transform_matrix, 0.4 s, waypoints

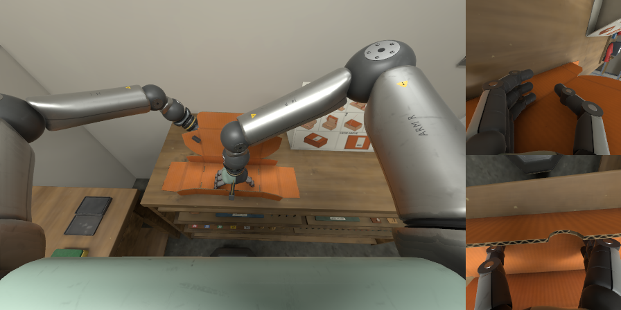R 418 -4 19, 13 1 -99, 4 100 2, 126, tips 0 -75 145, 23 74 146, 0 74 146, -23 74 146. L 555 52 90, -9 -67 -73, -9 -73 68, 35, tips 0 28 145, 23 -25 147, 0 -25 146, -23 -19 147. Base. Head 0 53. Camera 127 1 596, 60 0 -80, 0 -100 0
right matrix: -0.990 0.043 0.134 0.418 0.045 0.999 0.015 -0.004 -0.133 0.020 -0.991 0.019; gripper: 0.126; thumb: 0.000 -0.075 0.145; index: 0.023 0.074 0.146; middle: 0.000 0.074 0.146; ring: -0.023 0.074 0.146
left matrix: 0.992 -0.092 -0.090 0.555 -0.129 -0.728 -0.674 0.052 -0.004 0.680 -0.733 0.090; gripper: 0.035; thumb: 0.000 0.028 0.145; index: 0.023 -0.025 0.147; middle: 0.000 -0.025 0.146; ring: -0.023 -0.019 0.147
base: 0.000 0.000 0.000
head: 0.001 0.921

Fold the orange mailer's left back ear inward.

right matrix: -0.989 0.042 0.141 0.417 0.040 0.999 -0.017 -0.006 -0.141 -0.011 -0.990 0.006; gripper: 0.116; thumb: 0.000 -0.062 0.150; index: 0.023 0.053 0.152; ring: -0.023 0.074 0.147
left matrix: 1.000 0.016 0.015 0.600 0.021 -0.516 -0.856 0.122 -0.006 0.856 -0.516 0.079; gripper: 0.013; thumb: 0.000 0.011 0.141; index: 0.023 -0.013 0.145; middle: 0.000 -0.013 0.145; ring: -0.023 -0.008 0.145
base: 0.000 0.000 0.001
